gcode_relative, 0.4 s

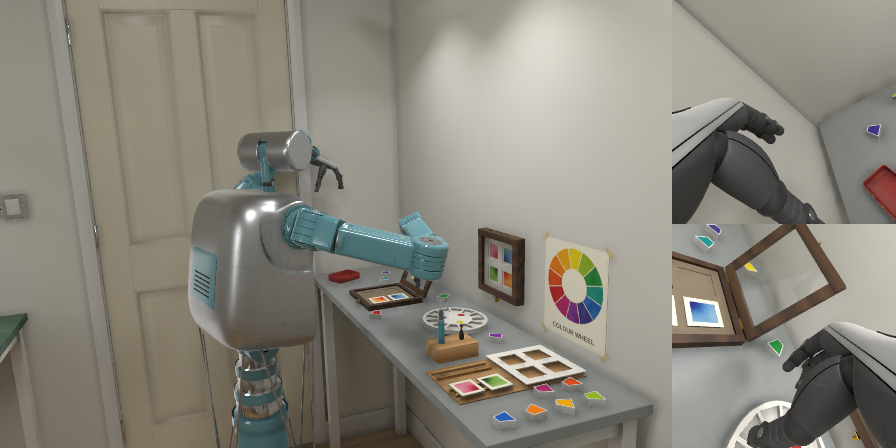R 512 -194 122, 0 0 -100, 93 38 0, 47, tips 15 4 125, 15 89 126, 6 44 74. L 550 380 373, 0 0 -100, -100 0 0, 96, tips 15 12 123, 21 -106 124, 4 -106 125. Base. Camera -629 -1401 622, 55 81 -18, 82 -57 -5

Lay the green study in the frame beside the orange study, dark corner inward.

T1 G91 G1 X-23.6 Y-82.7 Z19.2 A0.3 B0.0 C-28.2 S47.7
